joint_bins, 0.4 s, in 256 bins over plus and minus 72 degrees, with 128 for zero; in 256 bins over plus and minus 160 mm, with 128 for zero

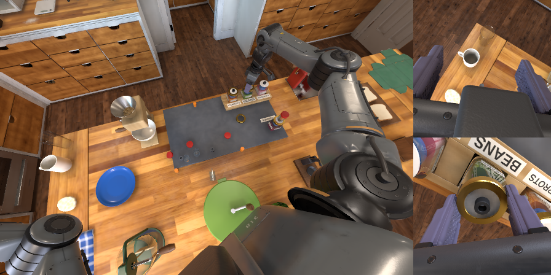R joints 76 62 -89 54 -77 1 63, 492 -601 1031, 0 0 -100, -33 94 0, 58. L joints 64 10 21 83 11 -104 -34, 685 472 1422, 71 0 -70, 0 -100 0, 94. Torso joints 581. Base. Head -39 69. Camera 203 -36 1688, 28 -23 -93, -63 -77 0

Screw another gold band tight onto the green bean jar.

128 128 128 128 128 128 209 141 128 128 128 128 128 128 128 255 128 128 128 128 128 128
